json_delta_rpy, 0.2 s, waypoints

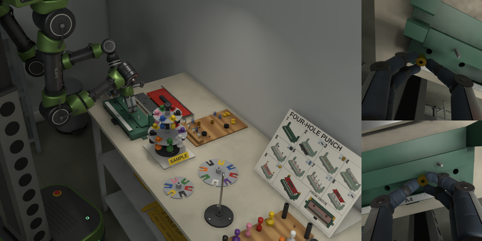R 403 -239 882, 6 -13 -99, -40 -91 9, 8, tips 0 -13 145, 12 15 147, -12 9 145. L 439 -74 880, -16 11 -98, -1 -99 -11, 8, tips 0 14 145, 12 -14 147, -12 -8 145. Base. Camera -719 -1515 2038, 62 53 -58, 66 -75 2

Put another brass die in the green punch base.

{"right": {"position": {"x": -12.3, "y": 3.6, "z": -18.8}, "rotation": {"roll": 5.7, "pitch": 3.9, "yaw": -10.9}, "grip": 0.00, "thumb": {"thumb_x": 0.0, "thumb_y": 3.6, "thumb_z": -1.1}, "index": {"index_x": 0.0, "index_y": -6.1, "index_z": -2.1}, "middle": {"middle_x": 0.0, "middle_y": 0.7, "middle_z": 0.2}}, "left": {"position": {"x": -4.4, "y": -11.9, "z": -17.6}, "rotation": {"roll": 0.1, "pitch": -0.1, "yaw": 0.6}, "grip": 0.00, "thumb": {"thumb_x": 0.0, "thumb_y": -4.7, "thumb_z": -1.7}, "index": {"index_x": 0.0, "index_y": 8.6, "index_z": -2.9}, "middle": {"middle_x": 0.0, "middle_y": 1.1, "middle_z": -0.5}}, "base": {"forward": -0.1, "left": -0.4, "turn_left": 0.0}}
